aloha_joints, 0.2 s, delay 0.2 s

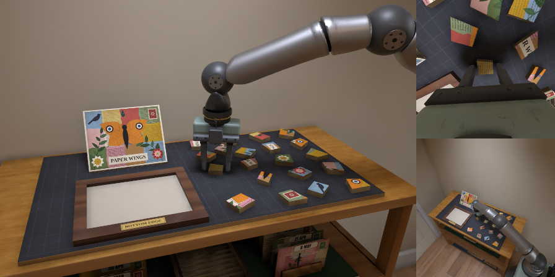R joints 8 56 -21 61 19 66 86, 681 -203 34, 0 0 -100, -92 40 0, 49. Torso joints 471. Base. Camera 942 545 449, -28 -87 -40, -95 30 1
[0.131, 0.982, -0.358, 1.064, 0.325, 1.150, 1.504, 0.45, 0.471, 0.000, 0.000, 0.000]

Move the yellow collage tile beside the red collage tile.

[0.132, 0.984, -0.358, 1.066, 0.326, 1.146, 1.504, 0.28, 0.471, 0.000, 0.000, 0.000]
